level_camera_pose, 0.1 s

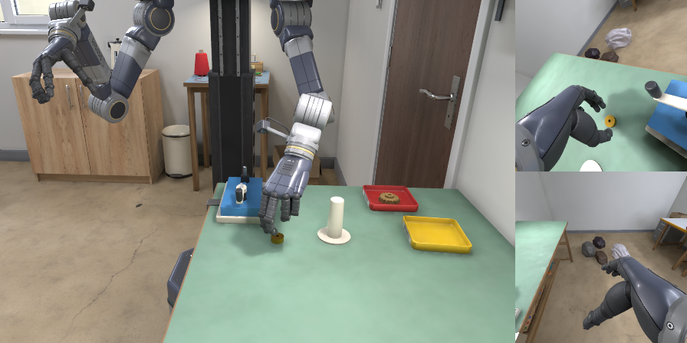R -420 179 903, 47 83 -31, -47 -7 -88, 96, tips 15 -12 123, 21 106 124, 4 106 125, -13 107 122, -28 104 102. L 43 411 719, 0 100 0, 51 0 86, 42, tips 15 -18 124, 23 -75 126, 7 -75 125, -10 -40 66, -21 -39 59. Base. Camera 459, 0 38 92, 100 -1 0
R395545476547583469453493412096t500500500i500500500m500500500r500500500l500500500 L511603430500600500551500586042t500500500i500500500m500500500r500500500l500500500 B500500500

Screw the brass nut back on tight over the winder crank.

L511604429500600500550500587042r500499499l500499499
